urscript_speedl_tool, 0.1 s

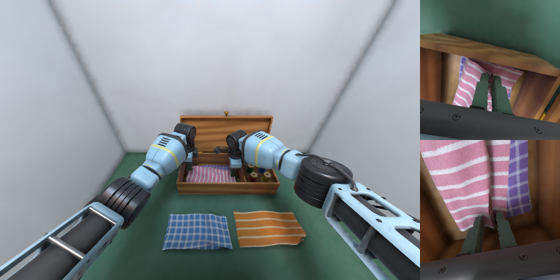R 114 569 463, 0 100 0, 0 0 100, 22. L -101 536 468, 0 100 0, 1 0 100, 8. Base. Head 0 38. Camera 608, 0 62 79, 100 0 0

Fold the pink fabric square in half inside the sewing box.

speedl(in_tool([-0.030, 0.000, -0.008, 0.00, 0.00, 0.00]), a=5) # right
rq_move(203) # right
speedl(in_tool([0.000, 0.000, 0.000, 0.00, 0.00, 0.00]), a=5) # left
rq_move(241) # left
set_base([0.000, 0.000, 0.00])
set_head([0.00, 0.00])
